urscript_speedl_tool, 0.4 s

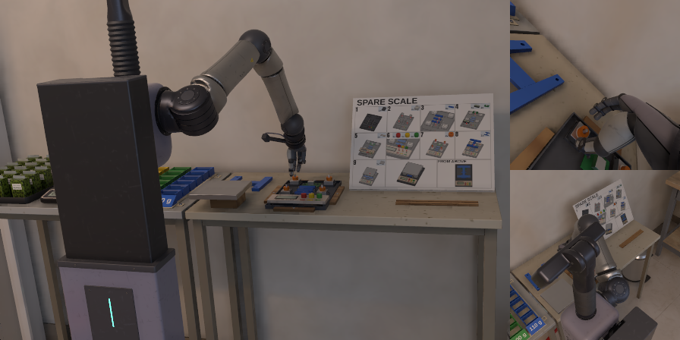R 86 497 1867, -11 99 4, 33 0 94, 43, tips 13 12 104, 20 67 105, 5 67 105, -8 34 55. Base. Camera 550, -2 25 97, 100 8 0

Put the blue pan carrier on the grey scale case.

speedl(in_tool([0.215, 0.002, 0.023, 0.00, -0.16, 0.02]), a=5)
rq_move(121)
set_thumb([0.000, 0.000, 0.000])
set_index([0.000, 0.000, 0.000])
set_middle([0.000, 0.000, 0.000])
set_ring([0.000, 0.000, 0.000])
set_base([0.000, 0.000, 0.000])
